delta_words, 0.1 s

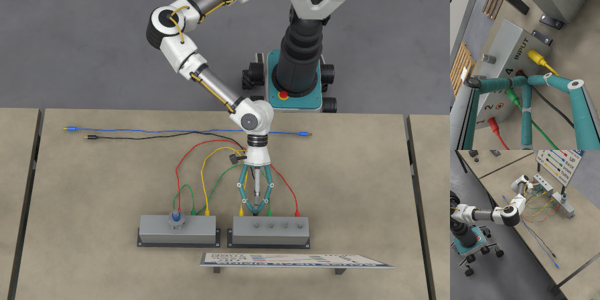R 123 1644 584, 0 65 -76, 0 76 65, 3, tips 0 -3 196, 6 8 199, -7 8 199. Base. Camera 1703, 2 90 43, 100 -2 0

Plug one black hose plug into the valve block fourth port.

R right 1 down 2 away 4 tipaway 0 open 6t500510497i483486491m518486491 B500500500
